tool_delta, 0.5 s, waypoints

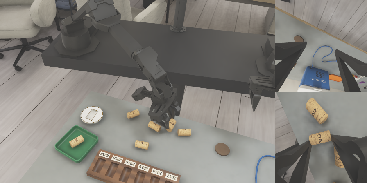R 117 663 537, 26 96 -13, -47 1 -88, 43. L 408 550 496, -5 97 -22, 98 1 -19, 66. Camera 685, 0 69 73, 100 -1 0

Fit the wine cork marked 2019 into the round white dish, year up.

R501500485500500500495 L500500500500501501500
